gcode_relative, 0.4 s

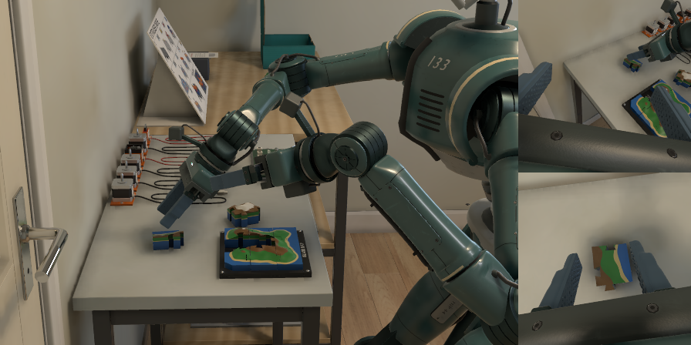R 591 -35 65, 65 10 -75, 15 -99 0, 54. L 448 237 246, 70 -60 -40, -68 -73 -10, 110. Base. Camera 481 1353 673, -4 -93 -35, -100 5 0

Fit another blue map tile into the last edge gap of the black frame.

T1 G91 G1 X2.4 Y0.0 Z-3.9 A0.1 B-0.4 C-1.1 S54.4
